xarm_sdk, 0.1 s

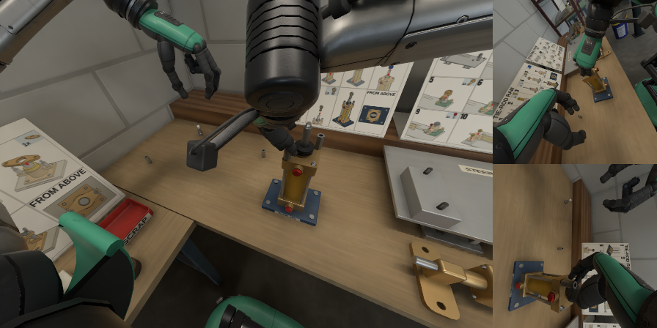R 411 78 1045, 33 -40 -86, 68 73 -8, 15, tips 15 32 124, 24 63 126, 5 61 125, -10 40 59, -21 40 54. L 436 290 1122, 1 -1 -100, -35 94 -1, 40, tips 15 -20 125, 23 -74 125, 6 -75 126, -10 -41 66, -22 -39 60. Base. Head 24 36. Camera 153 36 1255, 63 33 -71, 40 -91 -7
right.set_servo_cartesian([410.7, 77.6, 1045.3, -174.8, 30.7, 140.0])
right.set_gripper_position(133)
right.move_thumb(14.6, 31.7, 124.1)
right.move_index(23.7, 62.6, 125.5)
right.move_middle(5.5, 60.9, 124.7)
right.move_ring(-9.8, 40.1, 58.7)
right.move_little(-21.5, 39.8, 53.6)
left.set_servo_cartesian([436.4, 290.1, 1122.2, -179.6, 0.3, -159.5])
left.set_gripper_position(350)
left.move_thumb(15.0, -19.5, 124.6)
left.move_index(23.5, -73.7, 125.4)
left.move_middle(6.2, -74.5, 125.7)
left.move_ring(-9.8, -40.7, 66.2)
left.move_little(-21.5, -38.9, 59.6)
base.move(0.0, 0.0, 0.0)
head.move(24.1, 36.1)

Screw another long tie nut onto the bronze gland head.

right.set_servo_cartesian([411.3, 75.4, 1044.7, -174.9, 30.5, 169.3])
right.set_gripper_position(143)
right.move_thumb(14.6, 31.6, 124.1)
right.move_index(23.3, 62.1, 125.4)
right.move_middle(5.5, 61.8, 124.7)
right.move_ring(-9.8, 39.6, 61.6)
right.move_little(-21.7, 39.9, 56.0)
left.set_servo_cartesian([436.9, 290.0, 1122.3, -179.6, 0.3, -159.5])
left.set_gripper_position(353)
left.move_thumb(15.1, -19.4, 124.6)
left.move_index(23.4, -74.1, 126.1)
left.move_ring(-9.8, -40.7, 66.3)
left.move_little(-21.6, -39.4, 59.1)
base.move(-0.1, -0.1, 0.0)
